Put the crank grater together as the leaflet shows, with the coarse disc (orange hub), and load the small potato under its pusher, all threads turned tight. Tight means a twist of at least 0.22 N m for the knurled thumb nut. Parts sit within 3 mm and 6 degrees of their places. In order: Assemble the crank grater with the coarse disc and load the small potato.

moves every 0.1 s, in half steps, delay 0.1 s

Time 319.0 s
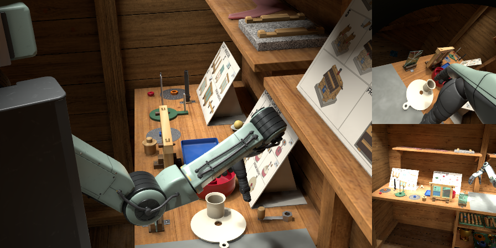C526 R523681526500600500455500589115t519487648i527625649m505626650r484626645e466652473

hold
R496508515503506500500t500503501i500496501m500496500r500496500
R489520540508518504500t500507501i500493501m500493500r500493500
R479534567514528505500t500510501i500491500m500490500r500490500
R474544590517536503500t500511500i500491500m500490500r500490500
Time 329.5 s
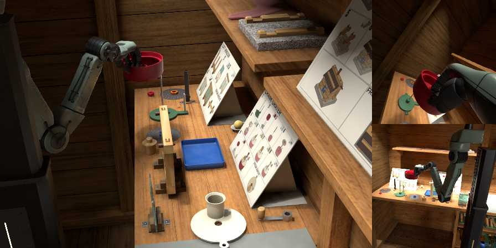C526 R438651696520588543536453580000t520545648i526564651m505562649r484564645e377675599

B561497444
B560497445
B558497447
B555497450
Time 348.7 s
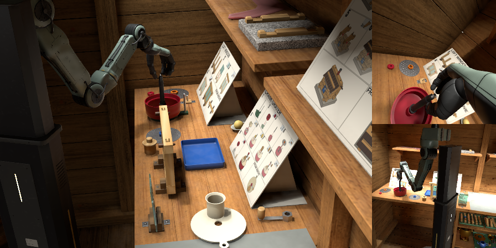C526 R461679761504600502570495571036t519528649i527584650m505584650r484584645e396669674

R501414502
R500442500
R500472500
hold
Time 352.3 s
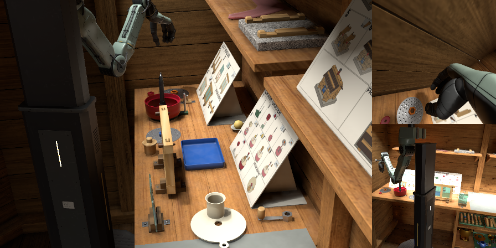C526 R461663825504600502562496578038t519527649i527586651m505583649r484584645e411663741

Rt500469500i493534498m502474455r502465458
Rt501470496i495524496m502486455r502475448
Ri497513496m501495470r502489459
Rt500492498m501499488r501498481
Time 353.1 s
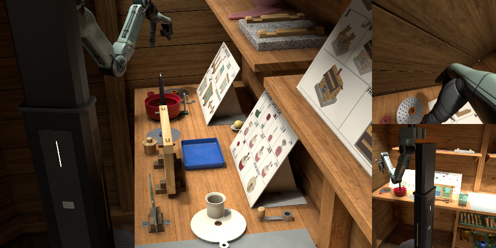C526 R461663825504600502562496578080t519487647i520619650m508552590r487548581e411663741

hold
R501504502501504502500t500506501i499500500
R508524504504520505500t500510501i499497500
R514548509506538508500t500512501i500493500
R521570515510552510500t500511500i500491499
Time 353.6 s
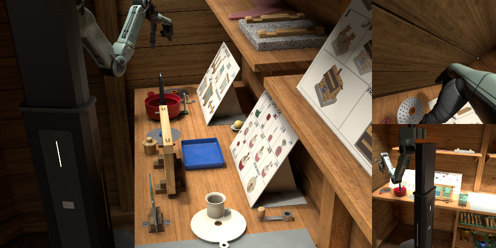C526 R462665825502600503567496574074t520493648i519618650m508552590r487549580e410663741

R523586515514562512500t500511500i500491499
R524592512517566510500t500511500i500491500
R521592509516564506500t500511500i500490500
R518592504517560503500t500511500i500489500
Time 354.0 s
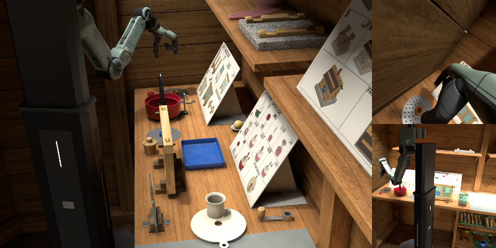C526 R467683829496599513593499537053t520507649i520606650m508552590r487549580e407666738

R514590499518558502500t500502500i500497500
R511590495517558500500t500508500i500491500m500500497r500500497
R509590491516556498500t499500500i500498500m501500500r500499500
R508586487516552496500t500501500i500498500m500500501r500500501
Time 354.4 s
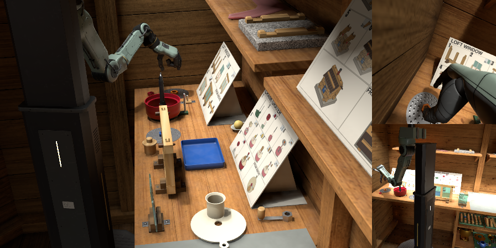C526 R471703829503597526600499492040t520515649i520597650m508553589r487549579e403668737

R504578485515546497500t500499500
R501558487510536497500
R501536492506524498500t500501500
R499518496503510498500
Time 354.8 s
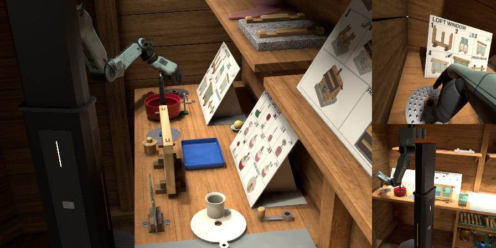C526 R473720827516593533590500456037t519517649i520594650m508553590r487549580e401667738

hold
hold
hold
hold
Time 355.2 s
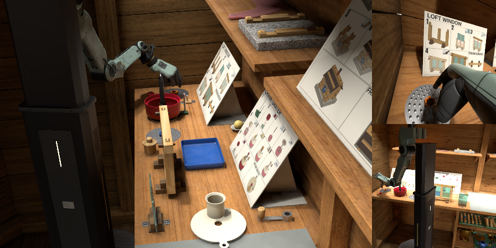C526 R473722826518593534589500454037t519517649i520594650m508553590r487549580e401667738

R503516500498502501500t500502500i500498500
R504532499t500505500i500495500
R502538499
R500534500t500505500i500495500
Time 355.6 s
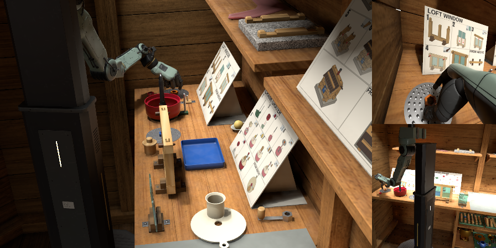C526 R473726826517593533588500453033t520520649i520591650m508553590r487549580e401667739

R500524500t500504500i500495500
R500516500t500504500i500495500
Rt500504500i500495500
Rt500504500i500495500
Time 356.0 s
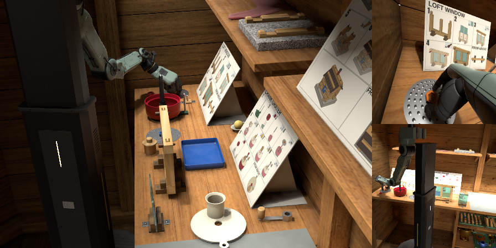C526 R473731826517593533589500453025t520525649i520585650m508552590r487549580e402666740

Rt499505500i500495500
Rt499505500i500494500
Rt500505500i500499500
Rt500506500
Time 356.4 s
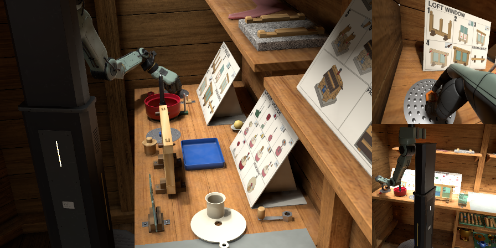C526 R473731826517593533588500453019t520529649i520582651m508552590r487549580e402666740

Rt500502499i501496499
Rt500507498i501490498m500500498r500500498
Rt500512497i502484497m500499496r500500496
R500502500t500516496i502482495
Rm500500496r500500496
R498500501m500500496r500500497
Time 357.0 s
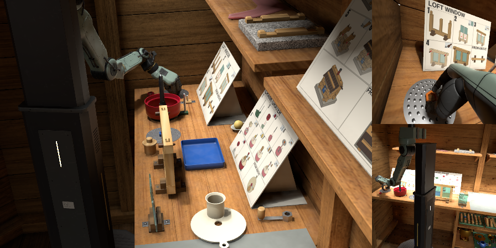C526 R473731826517593533588500453016t520531649i520580650m508552586r487549577e402666740

R500492500m500500496r500500497
R500482500m500500496r500500497
R500466500t501511498i502489498m500500496r500501497
R500454500t501507499i501493499m500500496r500501497
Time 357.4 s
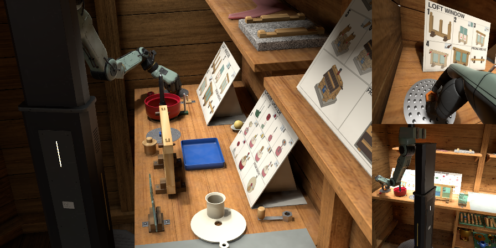C526 R473730826517593533588500453016t519531649i520580650m508552581r487549573e402667739

R500456500t501508498i501492498r500501497
R500470500t501510498i501490498m500501498r500501497
R500484500t502512497i502489497m500501498
Rt502514497i502487497m500502498r500502499
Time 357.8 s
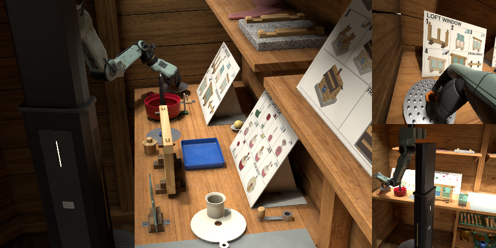C526 R473720826517593533589500453017t519530649i520580650m508553577r487550568e401667739

Rt502515496i502486496
Rt502517496i502484496
R500496500500498500500
R507476503500488500500
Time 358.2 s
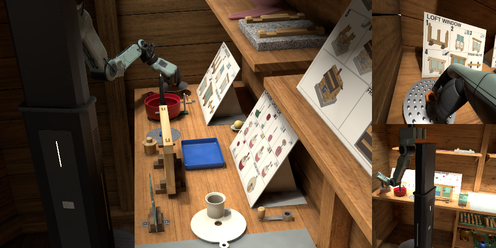C526 R473720826517593533589500454018t520531649i520580650m508554575r487552568e401667738

R515454504501476502500t502516496r500500499
R520428503502464503500
R520410498502456503500
R516402491502450503500
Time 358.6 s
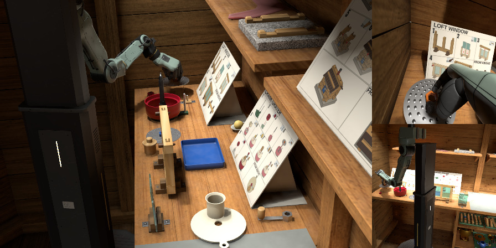C526 R476711827510593536595501470018t520530649i520580650m508554575r487552567e402669735

R509402486500448503500
R502398479501446502500
R493396470501442502500
R488396462500440500500
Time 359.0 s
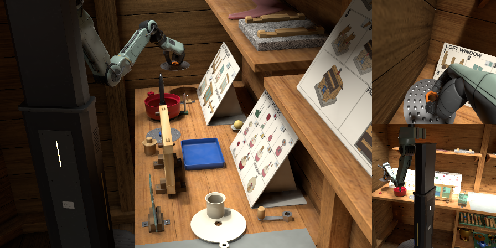C526 R477688824494593537600503509018t520531649i520580650m508554575r487552567e407670730

R482400458500440497500
R483424466502450499500
R485452476501464502500
R492478489500482503500
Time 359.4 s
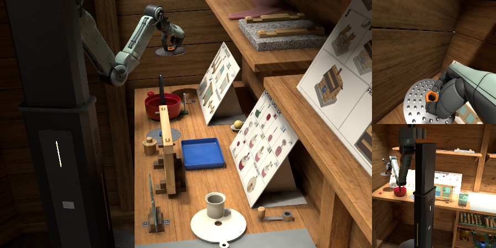C526 R472666815480593532585500552018t520531649i520580650m508554575r487552567e415668728

R498494497
hold
hold
hold
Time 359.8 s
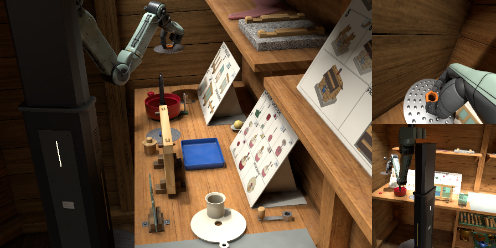C526 R472665814478593530583502556018t520531649i520580650m508554575r487552567e416668728

B494500500
B483500500
R499496496 B471500499
B462500497
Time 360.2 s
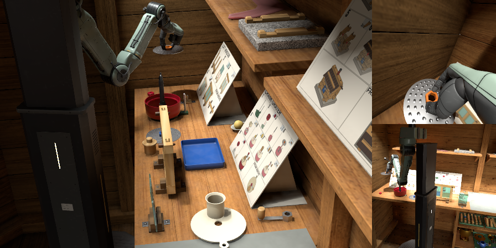C526 R470665809477593530582502557018t520531649i520580650m508554575r487552567e415667721

B454500497
B448500498
B445500499
B446500499
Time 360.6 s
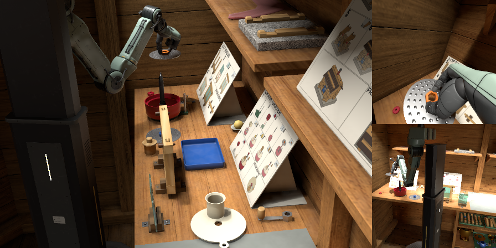C526 R467665788477593530583502556018t520531649i520580650m508554575r487552567e412667705

B448500499
B453501500
B461500500
B471500501
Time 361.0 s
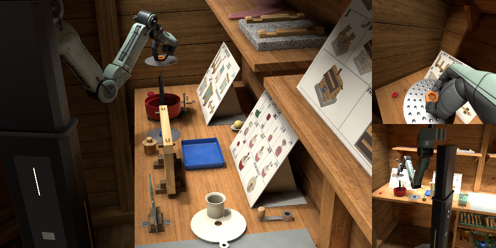C526 R464664765478592531583502556018t520531649i520580650m508554575r487552567e408668682

B482500500
hold
hold
hold
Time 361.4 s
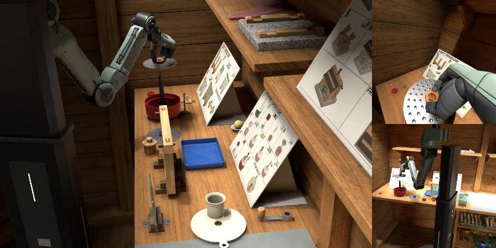C526 R463664759478592531583502556018t520531649i520580650m508554575r487552567e407668674

hold
hold
hold
Rt503516496i502485496
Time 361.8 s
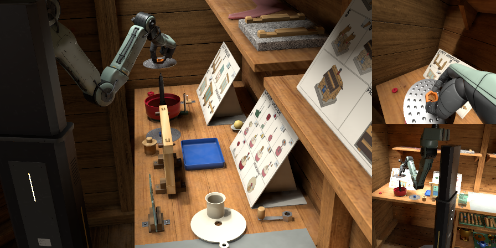C526 R462665760477593530583502556018t520531649i520580650m508554575r487552567e407667674

hold
hold
hold
R500522500
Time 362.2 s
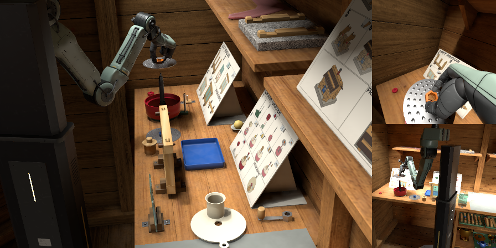C526 R462665760477593530583502556018t521531649i520580650m508554575r487552567e407667674

R500544500
R500552500
R500548500
R500544500
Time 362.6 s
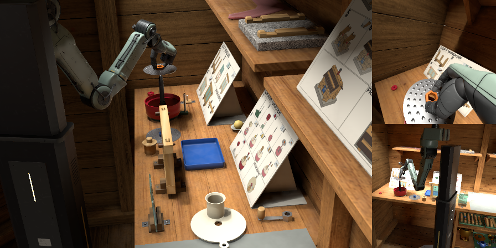C526 R462674760477593530583502556018t521531649i520580650m508554575r487552567e404670671

R500542500500500500500
R500536500
R500532500
R499520498
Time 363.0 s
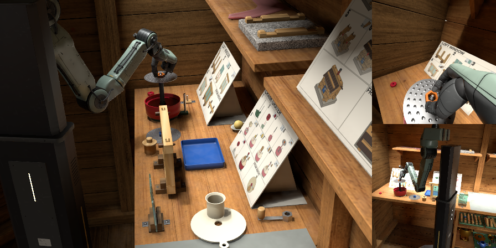C526 R463683760477593530582502557018t521531649i520580650m508554575r487552567e401671668

hold
R500498500
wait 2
R500500500499498498500
R500502500
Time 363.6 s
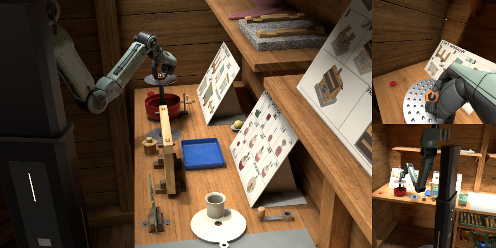C526 R463685760477593530582502557018t521531649i520580650m508554575r487552567e400672667

R500502500502498499500
R500502500502498499500
R500504500500498497500
R500506500
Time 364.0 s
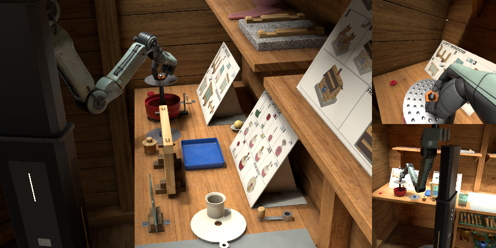C526 R463685760478593530582501558018t521531649i520580650m508554575r487552567e400672667

R499512498
R499520498t500516496
R500540500
R500560500
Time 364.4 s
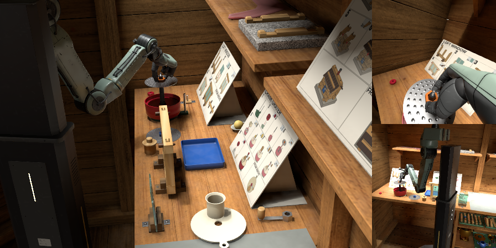C526 R463689760478593530581500558017t520531649i520580650m508554575r487552567e398673665

R500576500
R500582500
R499570498
R499548498
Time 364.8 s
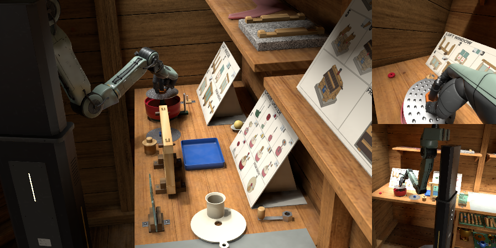C526 R463706760478593529581501559017t520531649i520580650m508554575r487552567e395675662

R500532500
R500524500
R500520500500498500500
R500520500500496500500
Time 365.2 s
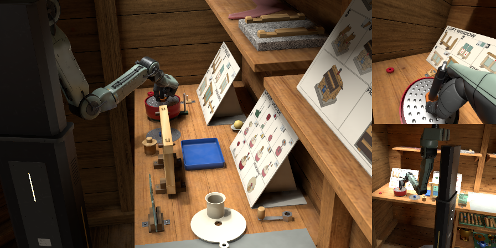C526 R463712761478593530581500558017t520531649i520580650m508554575r487552567e394675661

R502510499
hold
R500500500
hold
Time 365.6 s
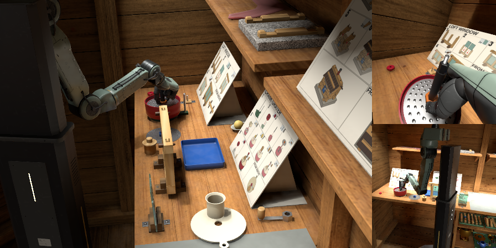C526 R463715760478593529580500560017t520531649i520580650m508554575r487552567e394675661

hold
Rt502512497i502488497
Rt501504499i501496499
Rt500499500i500501500
hold
Ri500501500
Rt500499500
Rt500497500i500503500
Rt500493500i499508500m500499504r500498504
Rt500491500i499509500m500498508r500497507
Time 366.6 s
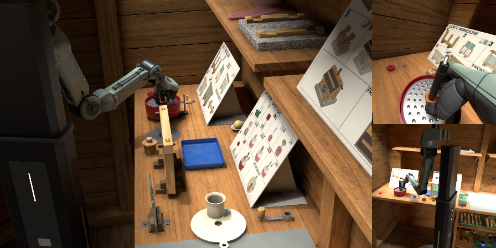C526 R463715760478593529580500560023t520527649i520584650m508554576r487552567e394675661

Rt500494500m500498509r500497509
Rt500498500m500499508r500499507
Rm500500506r500500505
Rr500500503
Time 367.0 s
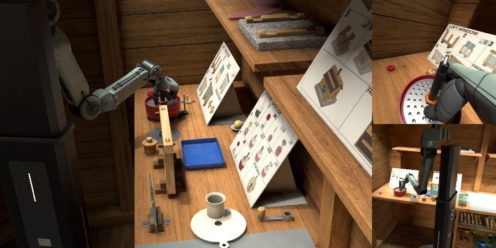C526 R463715760478593529580500560033t520520649i519591650m508552585r487548576e394675661

hold
R500496500r500500501
R504486495m500500501
R507472490
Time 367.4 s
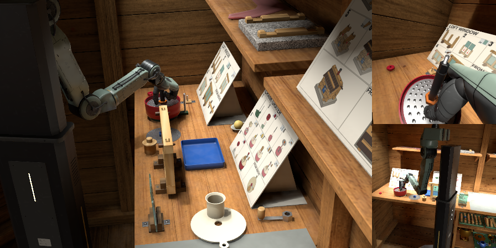C526 R463715760478593529580500560032t520520649i519592650m508552589r487548579e394675661

R516454474499498498500
R525444452497496492500
R531468426494494485500
R533500405491492477500
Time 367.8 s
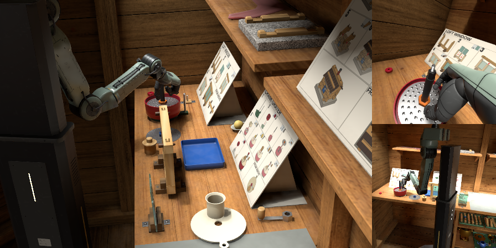C526 R466706754480594528579499561032t520521649i519592650m508552589r487549579e395675659

R531514399490492475500
R528512406489494478500
R520508429492496481500
R513504453493498487500
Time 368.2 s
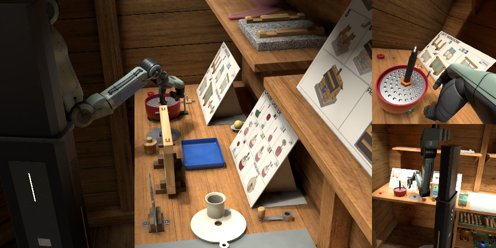C526 R474707731497598521574489566032t520521649i519592650m508552589r487549579e388678649

R508502477
hold
hold
hold
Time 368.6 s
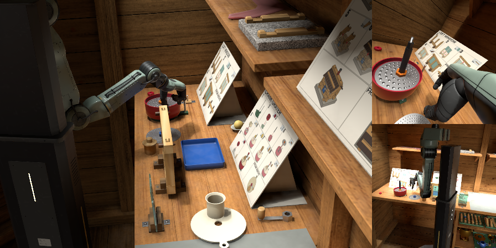C526 R476707727500598519574487566032t520521649i519592650m508552589r487549579e387678648

B500500496
R499500498 B500500484
B500500469
B500500459
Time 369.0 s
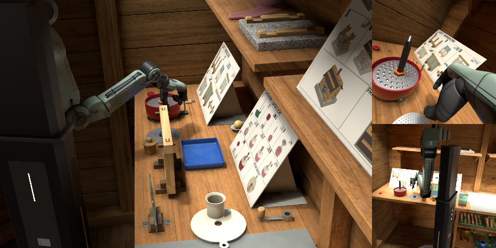C526 R478707724501598518575487565032t520521649i519592650m508552589r487549579e387678647

R503500498 B500500458
B500500466
B500500480
R497500502
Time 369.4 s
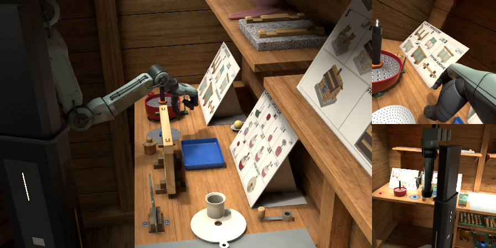C526 R490707710503598518583487555032t520521649i519592650m508552589r487549579e391678645

hold
hold
hold
R500500500
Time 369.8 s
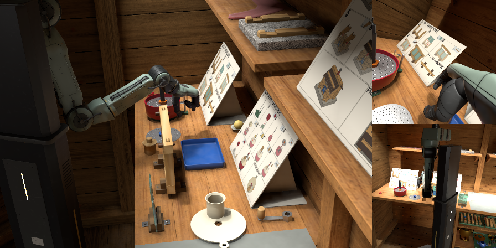C526 R490707709503598518583487555032t520521649i519592650m508552589r487549579e391678645

hold
hold
Rt500499500i500502500m500500501
Rt500492501i501510501m499502511
Rt500480501i506522501m498517540
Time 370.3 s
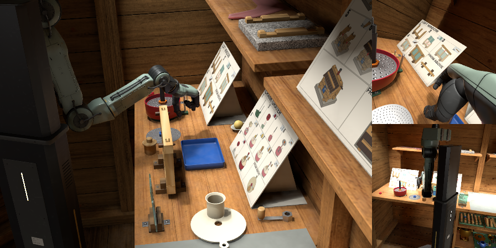C526 R490707710503598518583487555034t520520649i519593650m508552590r487549579e391678645

Rt500472499i508527499m498549555
Rt500478499i509521498m500562545
Rt500485498i506512498m502549518
Rm502529502
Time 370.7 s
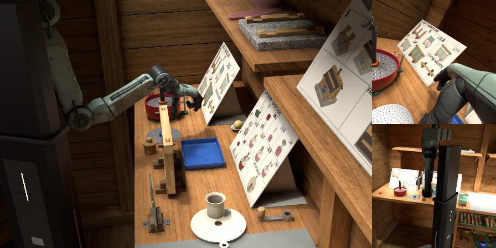C526 R490707710503598518583487555110t520490648i529625649m507612651r487549579e391678645

Rm501514499
hold
R504498485t500503501i500497500m500492500
R511496457497500500500t500507501i500494500m500488500
